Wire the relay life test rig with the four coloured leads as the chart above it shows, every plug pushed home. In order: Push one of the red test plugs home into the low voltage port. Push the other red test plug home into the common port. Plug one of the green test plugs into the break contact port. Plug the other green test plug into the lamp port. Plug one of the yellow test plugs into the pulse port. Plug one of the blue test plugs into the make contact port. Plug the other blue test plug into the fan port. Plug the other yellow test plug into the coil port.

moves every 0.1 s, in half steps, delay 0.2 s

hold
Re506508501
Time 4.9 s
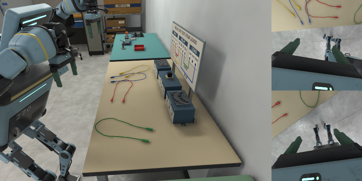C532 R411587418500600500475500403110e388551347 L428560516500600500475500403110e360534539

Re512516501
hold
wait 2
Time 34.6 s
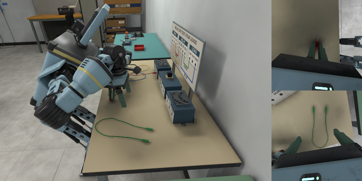C532 R480606404517599498488500401110e418589362 L447653468490594466404500527011e469613562

L502490500
L504476500
L506458501500496500500
L513448506500490500500
L533446514500480500500
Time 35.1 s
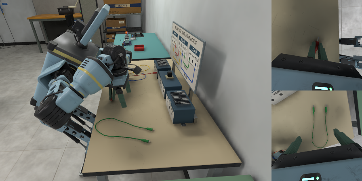C532 R480606404517599498488500401110e418589362 L448650468491594466404500527011e470610562

L552454522500468500500
L573466532500452500500
L588474540500440500500
L595484549502430502500e499476544
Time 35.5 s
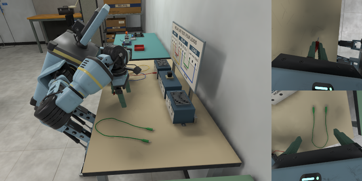C532 R480606404517599498488500401110e418589362 L455640471496594465401500512011e470605565

L600490556500422500500
L599494564500420500500
L595500569500420500500
L592502577502416500500
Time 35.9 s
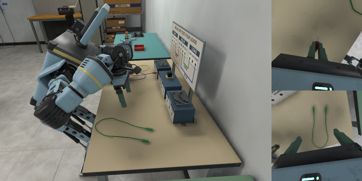C532 R480606404517599498488500401110e418589362 L476636481513594468408500461011e470601574

L585504580502418500500e494488536
L583506584500420500500
L579508585500422500500
L574516579500432500500
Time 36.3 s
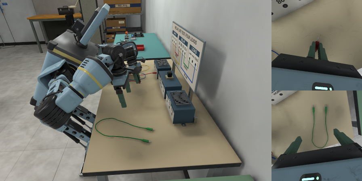C532 R480606404517599498488500401110e418589362 L496636497529594482447499415011e469599583

L571520568502446500500
L563526549502464500500
L553526528500482498500
L539522512500494498500e503502494
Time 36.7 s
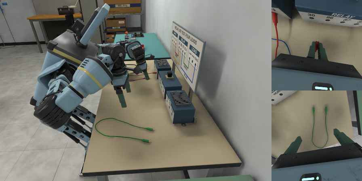C532 R480606404517599498488500401110e418589362 L513639515534594498497499400011e468600587

L522516504
L510506499500500500500
hold
hold
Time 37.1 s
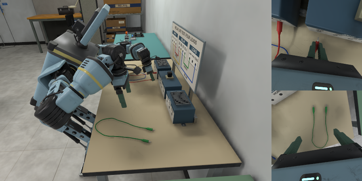C532 R480606404517599498488500401110e418589362 L522644519534594502505500400011e468602586

hold
hold
hold
L504502504500500496500
L507502507501500494500
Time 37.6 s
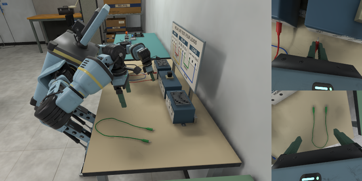C532 R480606404517599498488500401110e418589362 L522644518534594501505500400011e468602586

L509502505
L512500503
L512500501
L512500499
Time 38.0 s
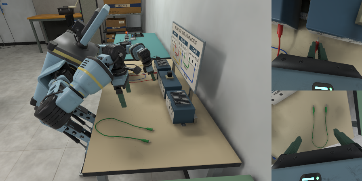C532 R480606404517599498488500401110e418589362 L524645519536593502505500400011e468602587

L512500499
L512500499
L514500502
L520500502
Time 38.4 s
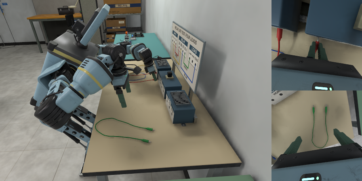C532 R480606404517599498488500401110e418589362 L526645519536593502505500400011e468602586

L526500503
L526500503
L526500503
hold
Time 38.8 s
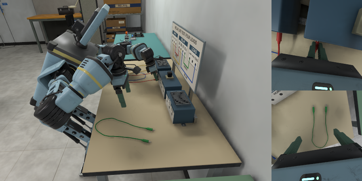C532 R480606404517598498488500401110e418589362 L529644519535594502505500400011e469602584

L510500501500500498500
L502500502
L498500500498500498500
L496500500
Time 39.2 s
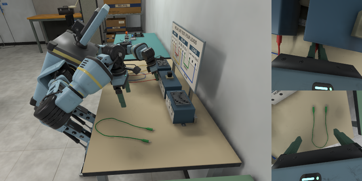C532 R480606404517598498488500401110e418589362 L529644520534594502505500400011e469602583

L496500500500500500500
hold
hold
R500500500500500500460 L496500500500500502517
R500500500500500500460
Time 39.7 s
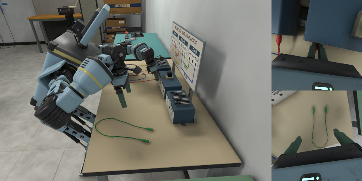C532 R480606404517599498488500401110e418589362 L529644520535594501505500400011e469602584

R498500500500500500460
R500500500500500500460
R500500500500500500460
R500500500500500500465
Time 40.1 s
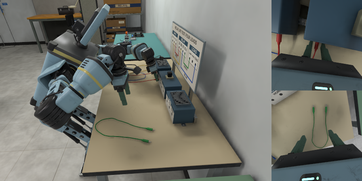C532 R480606404517599498488500401063e418589362 L529644519534594501505499400028e469602584

hold
hold
hold
hold
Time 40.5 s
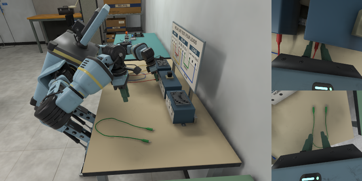C532 R480606404517599498488500401028e418589362 L529644519534594501505500400028e469602584

R504504500 L496494500
R510514501 L490482501
R522532501498504498500 L479468506
R536550498499508494500 L468454516
R555564494499512490500 L454446535e486470549
R572576490498518484500 L443446560500500502500
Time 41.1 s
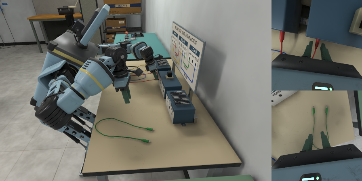C532 R484611404518598497486500401028e419591362 L525639520534594501505500400028e468599587

R576584487496522481500 L432450581499500506500
R570582486494520483500 L427456594501500508500
R558572488495516487500 L424460600501500508500e451486593
R539562492497510492500 L424464602499500510500e443484590
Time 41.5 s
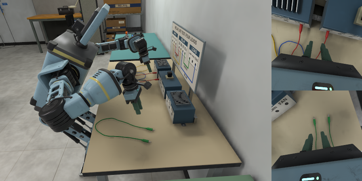C532 R497626402527596493475500403028e421593363 L514629532533594501505499400028e464595600

R521548496499504494500 L422464604499500512500e431472591
R508530499 L422464602501500512500e424468588
R502518500 L420464604501500510500e416480581
L424464604499500510500e413490573
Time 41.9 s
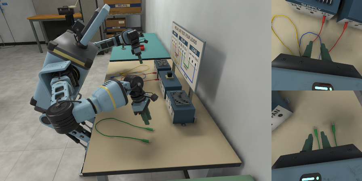C532 R506639400532594488467500406028e424596364 L498621554527596501505499400028e451591620

R500502500 L428464601499500510500
L433464597501500508500
L440468586501500506500
L452474569
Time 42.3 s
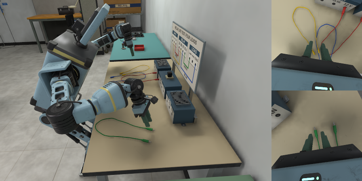C532 R506642401533594488467500406028e424597364 L482613576521598500505499400028e432589637

L468482551
L480488534500500502500
L490494519
hold
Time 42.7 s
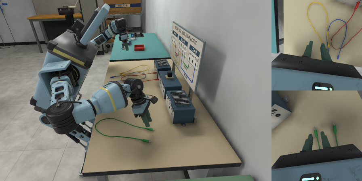C532 R506642400533594488467500406028e424597364 L471607592519598501505500400028e418589644

hold
hold
R502510504
R503522506
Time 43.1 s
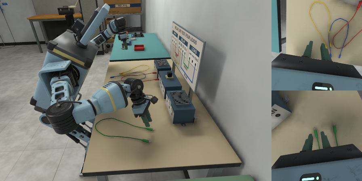C532 R506642400533594488467500406028e424597364 L470606594518598501505500400028e416590645

R505534507500498502500
R504540504
R502536502500498500500
R500530502
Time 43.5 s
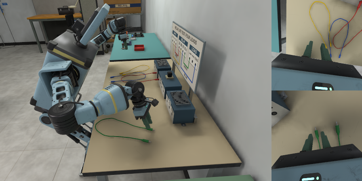C532 R507647402532594489468500405028e425598364 L470606594518598501505500400028e416590645

R500520500
R500512500
hold
hold
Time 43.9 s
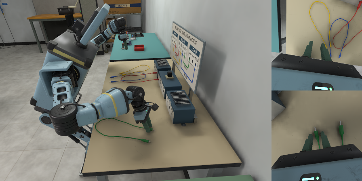C532 R507653402532594489468500405028e425599364 L470606594518598501505500400028e416590645

hold
hold
R500504500
R500506500
hold
hold
R500504500
R500504500500500500472
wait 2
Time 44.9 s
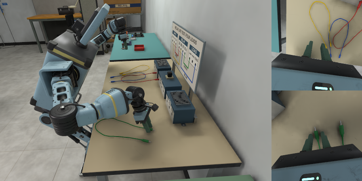C532 R507653402532594489468500405027e425599364 L470606594518598501505500400028e416590645

hold
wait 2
R500488500
R500472500
R501454508 L500498500
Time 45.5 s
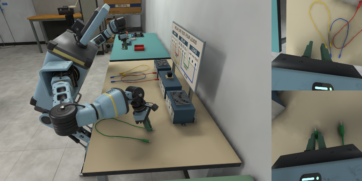C532 R507653402533594489468500405011e425599364 L470606594518598501505500400028e416590645

R502446518500498500500
R502448536500496500500
R504454555500494500500e533482514
R505466577500490502500e548480524
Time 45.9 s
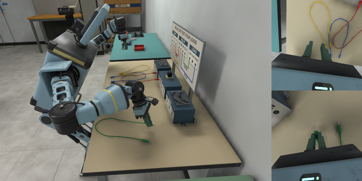C532 R507643405533594490469500405011e427597365 L470606594518598501505500400028e416590645

R507474597500486500500e559482533
R507484616500482500500e568486542
R508492628500478500500e576486553
R507498634500476500500e577488563
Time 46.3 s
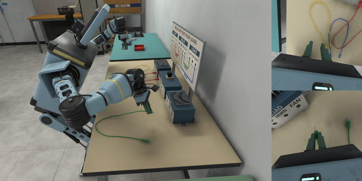C532 R508637420533594492476500403011e436594370 L470606594518598501505500400028e416590645

R509500636502476500500e578488571
R511504630502480500500
R514508620500482500500
R522512603500486500500
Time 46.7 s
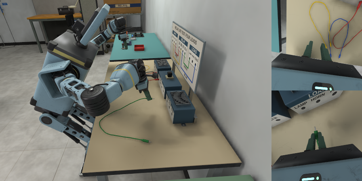C532 R509635449534594497493500400011e453591383 L470606594518598501505500400028e416590645

R529520584502490500500
R535526560502494498500
R540528539500496498500e523508543
R534524520 Le496496502
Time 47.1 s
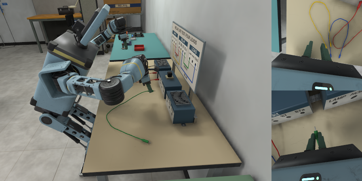C532 R514638472533594501504500400011e466592400 L470606594518598501505500400028e416590645

R523516507
hold
R502504498
hold
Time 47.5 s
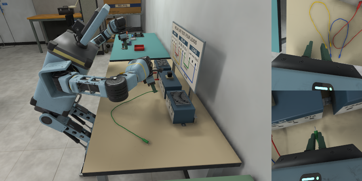C532 R521643478534594502505500400011e469593407 L470606594518598501505500400028e416589645

hold
R500500500
R502500500
R507502505500500498500
R515504510500500496500
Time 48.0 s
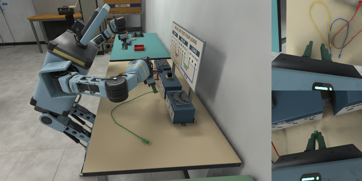C532 R521644478534594502505500400011e469594407 L470606594518598501505500400028e416589645

R521502508
R522500502500500498500
R516500500
R512500499
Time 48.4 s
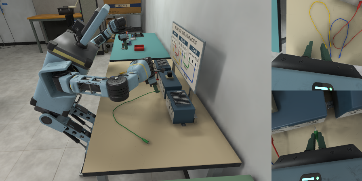C532 R525644479536593502505500400011e470594409 L470606594518598501505500400028e416589645

R512500501
R512500501
R516500502
R520500500
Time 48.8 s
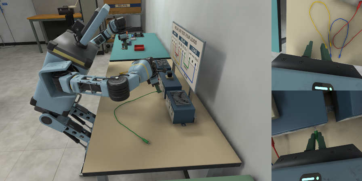C532 R528645479536593502505500400011e471595410 L470606594518598501505500400028e416589645

R526500501
R526498501
R526500499
R520500500
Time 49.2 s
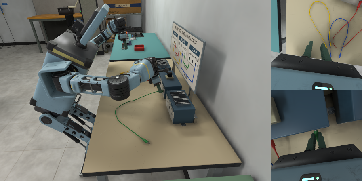C532 R530644479534594502505500400011e471595412 L469606594518598501505500400028e416589645

R510500499500500498500
R502500498
R498500498500500498500
R496500500
